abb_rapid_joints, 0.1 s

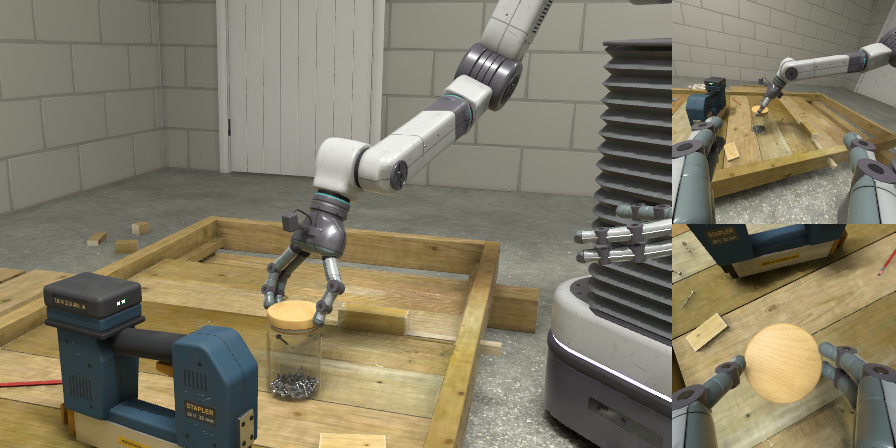R joints 37 23 -34 78 21 -47 98, 693 -252 280, 43 16 -89, 35 -94 0, 77, tips 0 -49 145, 12 45 147, -12 45 146. L joints 18 58 -59 111 8 25 105, 440 92 458, 38 -91 -18, -91 -40 10, 126, tips 0 75 145, 12 -74 147, -12 -74 147. Torso joints 22. Camera 1117 634 658, -47 -85 -24, -88 48 2
T_ROB_R: MoveAbsJ [37.5,22.7,-34.1,77.6,20.8,-46.6,97.8], vmax, fine, tool0;
T_ROB_R: g_MoveTo 76.6;
T_ROB_R: Set_thumb [0.0,-48.7,145.4];
T_ROB_R: Set_index [11.5,45.1,146.5];
T_ROB_R: Set_middle [-11.5,44.9,146.5];
T_ROB_L: MoveAbsJ [18.3,58.0,-59.2,110.8,7.6,25.0,105.5], vmax, fine, tool0;
T_ROB_L: g_MoveTo 126.1;
T_ROB_L: Set_thumb [0.0,75.2,145.4];
T_ROB_L: Set_index [11.5,-74.1,146.5];
T_ROB_L: Set_middle [-11.5,-74.1,146.5];
Set_torso [21.9];

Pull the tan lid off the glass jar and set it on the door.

T_ROB_R: MoveAbsJ [32.1,25.1,-32.6,84.7,19.0,-47.9,99.5], vmax, fine, tool0;
T_ROB_R: g_MoveTo 61.6;
T_ROB_R: Set_thumb [0.0,-21.2,142.4];
T_ROB_R: Set_index [11.5,23.1,144.4];
T_ROB_R: Set_middle [-11.5,23.9,144.4];
